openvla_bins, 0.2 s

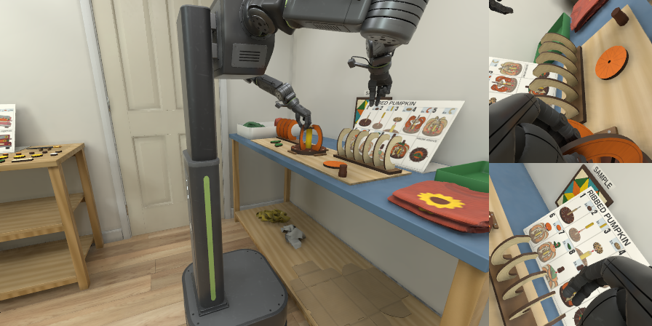R 462 -215 816, 1 96 28, 62 -22 75, 44, tips 13 11 104, 20 68 105, 5 68 106, -9 34 55, -18 33 50. L 290 -171 1112, 18 90 40, -75 -14 65, 0, tips 13 -32 104, 20 -45 105, 5 -44 105, -8 -35 47, -18 -35 43. Base. Camera 1088, -1 -96 -28

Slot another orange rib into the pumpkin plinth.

128 128 128 128 128 128 140 128 128 128 128 128 128 128 128 128 128 128 128 128 128 128 130 129 130 124 127 131 0 126 140 138 129 122 132 129 122 133 128 127 128 128 128 128 128 128 128
